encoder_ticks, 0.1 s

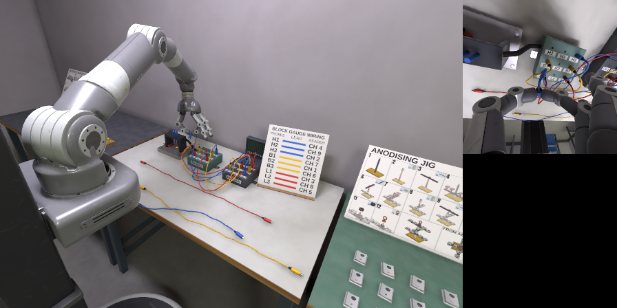R joints -24 61 6 60 -38 86 79, 661 270 159, -13 -20 -97, 32 -94 15, 5, tips 0 -17 159, 30 95 177, 0 11 160, -30 94 176. Torso joints 849. Camera -100 -551 667, 70 52 -49, 61 -79 4
1778,2738,2121,2726,1618,3030,2951,5,0,-17,159,30,95,177,0,11,160,-30,94,176,849

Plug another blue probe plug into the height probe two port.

1817,2666,2150,2857,1626,2836,2912,0,0,-3,150,30,95,176,0,-9,147,-30,95,176,849
